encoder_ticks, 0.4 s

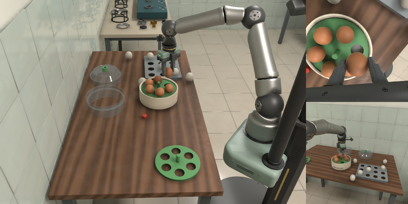R joints 40 33 69 95 -32 74 50, 534 68 154, 0 0 -100, -27 -96 0, 43. Torso joints 404. Base. Camera -156 1086 872, 49 -64 -60, -79 -61 0
2508,2423,2828,3133,1684,2889,2613,43,404,0,0,2048

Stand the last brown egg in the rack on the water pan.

2505,2450,2820,3171,1651,2847,2641,42,404,0,0,2048
